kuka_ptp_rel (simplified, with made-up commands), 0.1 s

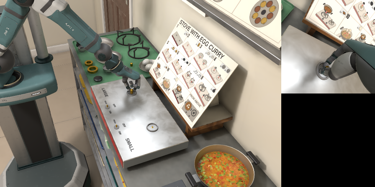R joints -67 26 113 3 0, 265 519 82, 0 1 -100, 40 92 1, 0, tips 19 37 124, 17 56 126, 6 45 70. Torso joints 611. Base. Camera 1222 179 887, -72 29 -63, 37 93 0

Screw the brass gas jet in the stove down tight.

PTP_REL {A1 0.01, A2 0.02, A3 0.03, A4 -0.05, A5 0.00}
GRIP(6.9)
SET_thumb({thumb_x -0.6, thumb_y -1.6, thumb_z 0.4})
SET_index({index_x 0.0, index_y 1.4, index_z 0.0})
